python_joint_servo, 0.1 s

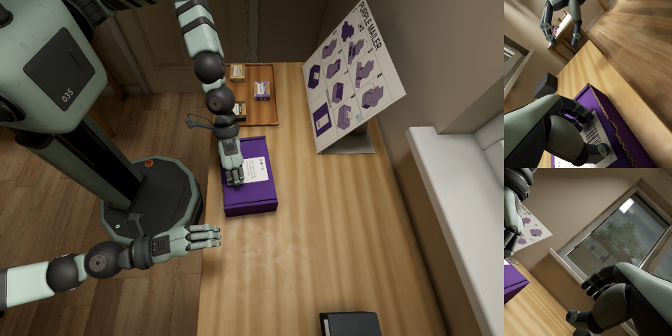R joints 45 80 104 117 -25 7 -106, 535 -257 935, 69 36 -63, 59 22 77, 35, tips 13 15 104, 18 63 105, 3 63 105, -11 64 102. L joints 110 9 53 88 22 -7 -63, 520 -61 865, -1 1 -100, -48 88 2, 42, tips 12 -14 105, 17 -66 105, 3 -72 105, -11 -65 102. Torso joints 684. Base. Camera 655 -360 1476, -11 46 -88, 97 23 0
right.servo_j([0.791, 1.402, 1.813, 2.051, -0.436, 0.129, -1.851])
right.gripper.move(0.035)
right.move_thumb(0.013, 0.015, 0.104)
right.move_index(0.018, 0.063, 0.105)
right.move_middle(0.003, 0.063, 0.105)
right.move_ring(-0.011, 0.064, 0.102)
left.servo_j([1.926, 0.152, 0.920, 1.542, 0.380, -0.125, -1.107])
left.gripper.move(0.042)
left.move_thumb(0.012, -0.014, 0.105)
left.move_index(0.017, -0.066, 0.105)
left.move_middle(0.003, -0.072, 0.105)
left.move_ring(-0.011, -0.065, 0.102)
torso.move(0.684)
base.move(0.000, 0.000, 0.000)

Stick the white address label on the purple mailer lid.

right.servo_j([0.793, 1.400, 1.814, 2.049, -0.433, 0.130, -1.850])
right.gripper.move(0.034)
right.move_thumb(0.013, 0.016, 0.104)
left.servo_j([1.910, 0.139, 0.907, 1.529, 0.392, -0.144, -1.108])
left.gripper.move(0.030)
left.move_thumb(0.013, -0.025, 0.103)
left.move_index(0.017, -0.059, 0.104)
left.move_middle(0.004, -0.068, 0.105)
